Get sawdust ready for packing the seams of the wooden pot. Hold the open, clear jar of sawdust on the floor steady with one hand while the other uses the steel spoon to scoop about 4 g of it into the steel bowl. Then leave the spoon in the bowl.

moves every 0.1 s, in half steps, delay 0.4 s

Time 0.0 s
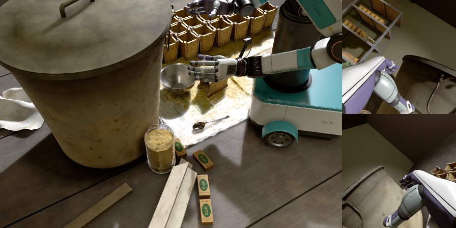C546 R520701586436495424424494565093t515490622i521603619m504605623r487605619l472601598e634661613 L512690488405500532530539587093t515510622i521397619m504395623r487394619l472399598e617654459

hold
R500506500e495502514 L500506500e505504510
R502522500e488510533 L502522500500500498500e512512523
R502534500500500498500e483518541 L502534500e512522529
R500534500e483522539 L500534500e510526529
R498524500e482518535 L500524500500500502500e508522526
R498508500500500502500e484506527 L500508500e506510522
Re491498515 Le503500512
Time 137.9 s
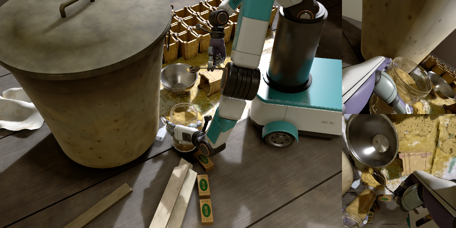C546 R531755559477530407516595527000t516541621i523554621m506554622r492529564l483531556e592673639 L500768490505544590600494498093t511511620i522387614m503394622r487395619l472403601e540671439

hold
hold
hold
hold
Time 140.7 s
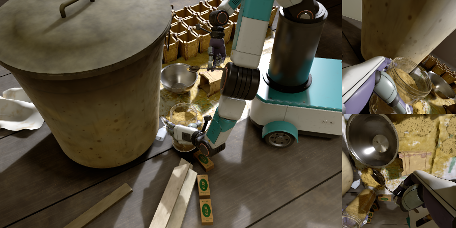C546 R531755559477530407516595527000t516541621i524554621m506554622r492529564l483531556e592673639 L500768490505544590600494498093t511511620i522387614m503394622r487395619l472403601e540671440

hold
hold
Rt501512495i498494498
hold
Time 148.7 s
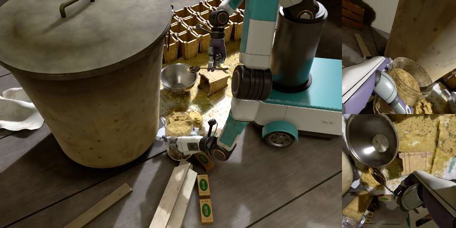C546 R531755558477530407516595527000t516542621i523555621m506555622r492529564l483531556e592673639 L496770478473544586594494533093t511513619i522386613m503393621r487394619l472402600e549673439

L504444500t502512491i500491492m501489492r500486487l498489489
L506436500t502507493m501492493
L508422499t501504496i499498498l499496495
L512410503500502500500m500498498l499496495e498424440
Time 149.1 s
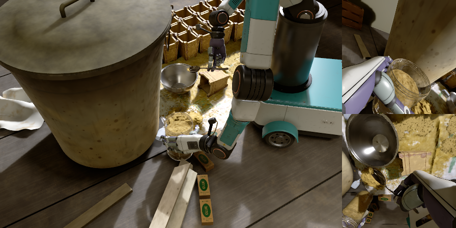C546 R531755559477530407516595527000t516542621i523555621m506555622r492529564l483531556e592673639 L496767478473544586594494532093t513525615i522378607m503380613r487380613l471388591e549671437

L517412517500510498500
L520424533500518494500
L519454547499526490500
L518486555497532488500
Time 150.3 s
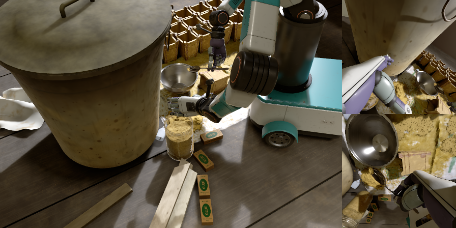C546 R531755559477530407516595527000t516542621i523555621m506555622r492529564l483531556e592673639 L507741499515554583598481495093t515536606i521372601m504370605r487370602l469377578e543645417

L507506520490506499500e613558542
L506508500488502499500e599544541
L506508500488502499500e567530535
L501506510490502501500e538526531
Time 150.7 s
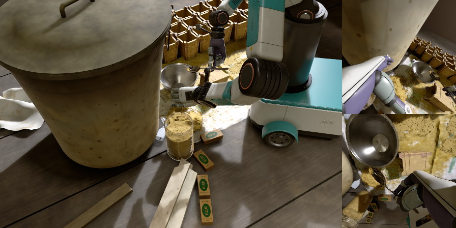C546 R531755558477530407516595527000t516542621i523555621m506555622r492529564l483531556e592673639 L511744511527564572596477484093t515536606i521372601m504370605r487370602l469377578e551653421

L503506514490502501500
L505508518488504501500
L506514530480504499500
L509520539468502500500
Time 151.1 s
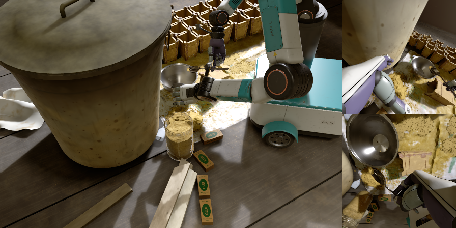C546 R531755559477530407516595527000t516542621i523555621m506555622r492529564l483531556e592673639 L512746512530570565595475483093t515536606i521372601m504370605r487370602l469377578e570663429

L511524541464498499500
L509526539462496499500
L509526535462492499500
L508528532464490499500
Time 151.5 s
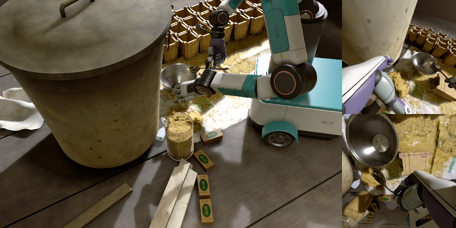C546 R531755559477530407516595527000t516542621i523555621m506555622r492529564l483531556e592673639 L513750517532577555595472484093t515536606i521372601m504370605r487370602l469377578e577669437

L508530530466488496500e512526587
L506528530466486496500e493522567
L506526526468486496500e479520550
L506522522474488496500e475518538
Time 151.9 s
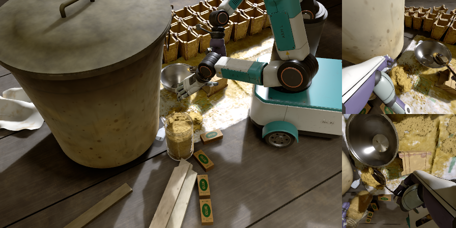C546 R531755558477530407516595527000t516542621i523555621m506555622r492529564l483531556e592673639 L516756524531589533595468497093t515536606i521372601m504370605r487370602l469377578e587679459

L505516516480492497500e478512526
L503510510486496499500e483508515
L502506504
hold
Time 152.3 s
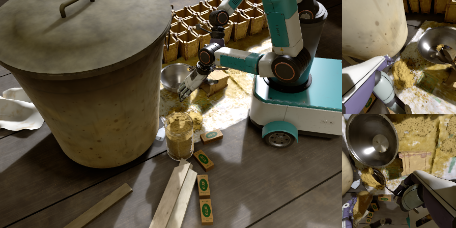C546 R531755559477530407516595527000t516542621i523555621m506555622r492529564l483531556e592673639 L517762530532594514593466515093t515536606i521372601m504370605r487370602l469377578e587684474

L500498500
hold
hold
R500500500
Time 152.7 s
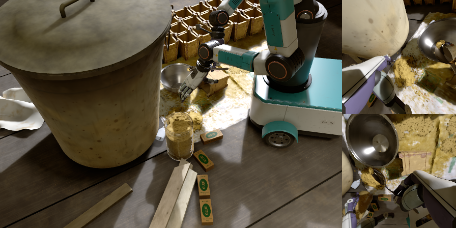C546 R531755559477530407516595527000t516542621i523555621m506555622r492529564l483531556e592673639 L518765531532594507592467521093t515536606i521372601m504370605r487370602l469377578e583686478

hold
L498500498
hold
hold
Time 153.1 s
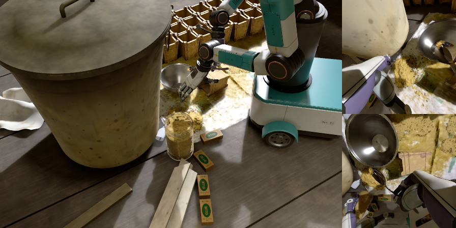C546 R531756559477530407516595527000t516542621i523555621m506555622r492529564l483531556e592673639 L518764532532594507592467520093t515536606i521372601m504370605r487370602l469377578e583686478

R500498500
hold
Lt505497502i501499499
Lt533476510i502496498m500497500r500499499
Lt559444505i504493495m500491499r499496497l499501501
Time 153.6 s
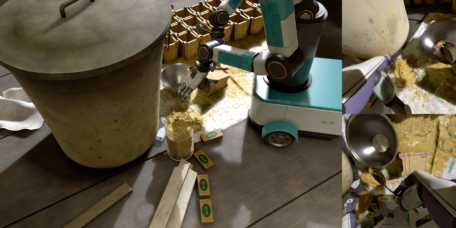C546 R531756559477530407516595527000t516542621i523555621m506555622r492529564l483531556e592673639 L517764531532594507592467520093t515536606i521372601m504370605r487370602l469377578e583686478

Lt560414486i504493495m500487497r497493495l496501502
Lt527400465i504493494m500484492r496493495l493502502
Lt484414462m501490494l493502502
Lt473448475i501497497r498497498
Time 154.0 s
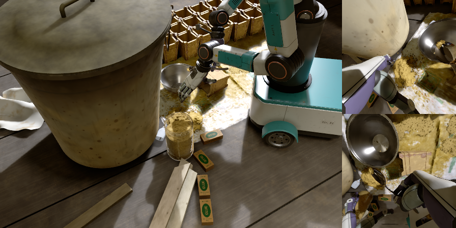C546 R531755559477530407516595527000t516542621i523555621m506555622r492529564l483531556e592673639 L517764531532594507592467520093t536523614i522369600m504368605r487369601l469377578e583686478

Lt479479491m500499499r499497497
Lt490494498
L500498500t499504506i499501502m500504505r501504504l502501502
L500498500500500500500t500504505i497501502m499504505r502504504l503501501
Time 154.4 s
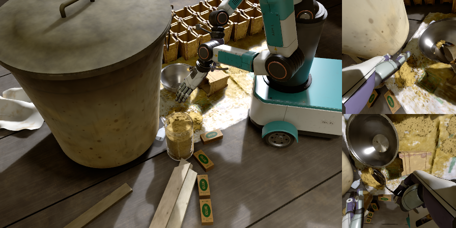C546 R531755559477530407516595527000t516542621i523555621m506555622r492529564l483531556e592673639 L517764531533594507592467520038t573409579i527361593m504351598r483361596l461379581e583686478

L500500502t501502501m499504505r502504504l503501501
L500500502t502500497i498501502m500504505r502504504l502501502
Li499502503m500504505
Lm500504504r501504504
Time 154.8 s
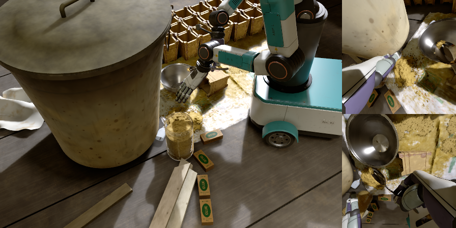C546 R531755559477530407516595527000t516542621i523555621m506555622r492529564l483531556e592673639 L518764531532594507592467520029t559400577i526361593m504352600r483361596l461380582e583686478

Lt501501499i500503503m500505504r500504504l501501502
Li500503503m500505504r500504504l501502502
Lt501502499i500502502m500505504r500505504l500502502
Lt501502500i500502502m500505504r500505504
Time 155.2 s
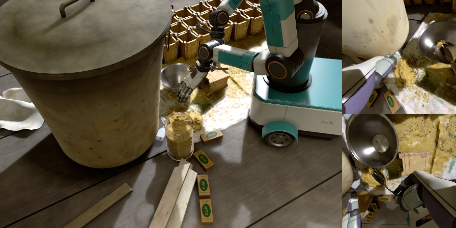C546 R531755559477530407516595527000t516542621i523555621m506555622r492529564l483531556e592673639 L517764531532594507592467521026t561401576i524363596m504358606r485366601l464382584e583686478

Lt501503501m500505504r501505504l500501501
Lt500503501i500502502m500505504r501505503l500501501
Lt500503501m500504503r501505503
Lt500503501i500502502m500502501r500505503l500501501
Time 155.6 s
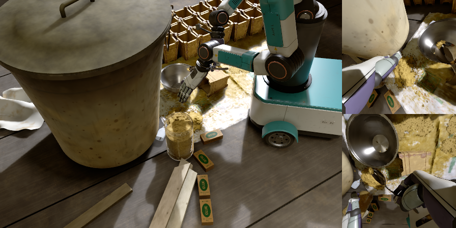C546 R531755559477530407516595527000t516542621i523555621m506555622r492529564l483531556e592673639 L517764531532594507592467520022t562402575i523366599m504364611r486372606l465384586e583686479

Lt500504501m500500499r500502502l500501501
Lt499504503i500502502m500501500r500502502l500501501
L504498500t498505504m500503502r500504502l500501501
Lt498505504i500502502m500505503r500505503l500501501
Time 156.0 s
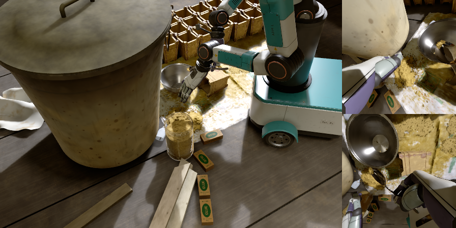C546 R531755559477530407516595527000t516542621i523555621m506555622r492529564l483531556e592673639 L517764532533594507592467520022t562406576i523368601m504370616r487378610l465385587e583686479

Lt498504502i499502502r500505503l501501501
L498500500t499504501i499503502m500501501r500504502l501501501
R500498502 L498502500t501504501i500503502m500501500r500505503l500501501
R505492514 L490512501500506506500t502504501r501505502l500501501e479502483
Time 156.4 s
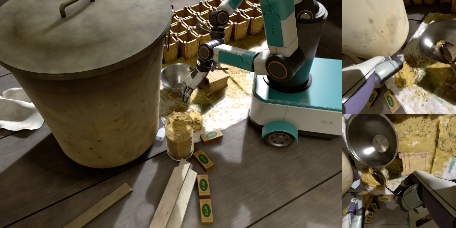C546 R531755559477530407516595527000t516542621i523555621m506555622r492529564l483531556e592673639 L518764532533594507592467521025t560411579i523370603m504372616r487382613l465386588e583686478

R508484526 L480524501501514510500t502504501i500502502m500500499r501505502l500501501e462506471
R513478539 L470540500499520514500t502504501m500502501l500501501e458506477
R516472549 L462552503501524520500t502504501i500502501m500503501r500505502l500501501e461506489
R513470547500500502500 L458556503502528522500t502504501i500502501l500501501
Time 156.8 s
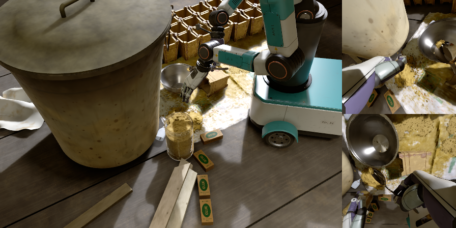C546 R531755559477530407516595527000t516542621i523555621m506555622r492529564l483531556e592673639 L517765532532594507592467520027t560416581i523374606m504375618r487388617l465387590e583686479

R513476541 L456558501502528522500i500502501m500502501l500501501
R510482531 L454558501502528524500i500502501m500503501l500501501
R505488520 L456558501502528524500i500502501l500502502
R503494510 L460554503502526522500t499500500i500502501
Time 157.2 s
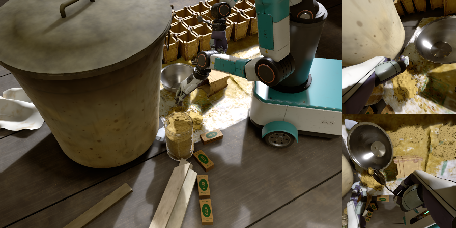C546 R534750568477530408516595527000t516542621i523555621m506555622r492529564l483531556e594666646 L510775532521598503598479505029t562421582i523376608m504378618r488394619l465388591e574688474

L466548502501522520500i500502501m500502500l501503502
L474534502501516514500i500502501l501503502
L484520501501510508500i500502501m500502501l500501501
L492508503500506504500t500500499i500502501m500503501l500502501
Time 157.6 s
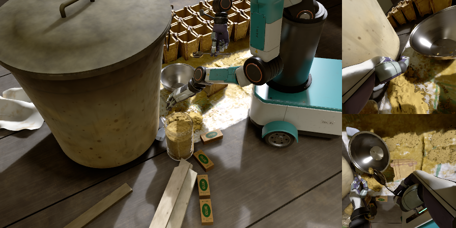C546 R535747574477530407515595527000t516542621i523555621m506555622r492529564l483531556e595660652 L499788532504600501598496483028t563423583i523378609m504381620r488396620l466390592e566689477

Li500502501
Lt499500499i500502501
Li500502501l500501501
Li500502501l500501501
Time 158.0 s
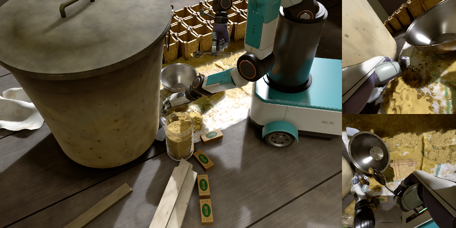C546 R536747574477530407515595527000t516542621i523555621m506555622r492529564l483531556e596660652 L494795532495600502596505472026t562423583i523381610m504383620r488396620l466393594e561691483

L500502498t499500500i499502501
L500506496i499502501l500502501
L500506498t499500499i500502501
L500506500i500502501l500502501
L500506498i500502501
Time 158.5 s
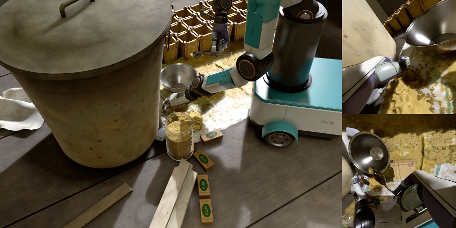C546 R535747574477530407515595527000t516542621i523555621m506555622r492529564l483531556e596660652 L494795533495600502596505471023t561423582i522383612m504385621r488396620l466395596e561691484

L498506496t499499499i500502501l500502501
L498506498i500502501e492500501
L500506500i500502501
R500498500 L500504498t499500500i500502501l501502501
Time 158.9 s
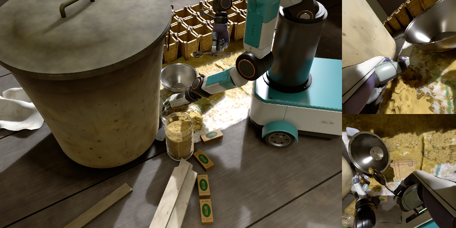C546 R536747574477530407515595527000t516542621i523555621m506555622r492529564l483531556e596660652 L494796532495600502596505472022t560423581i522386613m504385621r488396620l467397597e560691485

L498504498i500502501
L498506496i500502501
L500506498i500502501l500502501
L500506498i500502501
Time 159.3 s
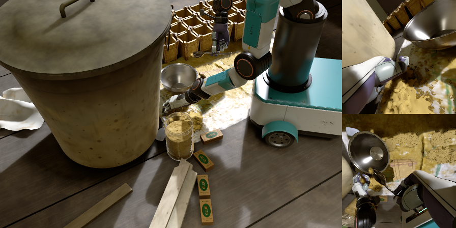C546 R536747574477530407515595527000t516542621i523555621m506555622r492529564l483531556e596660652 L494798532495600501596505471020t559422580i522388614m504385621r488396620l467399598e559691486

Ri499492497m500497499 L500506498i500502501
L498506500i500502501l500502501
L502506500i500502501
L512504497t500501500i500502501
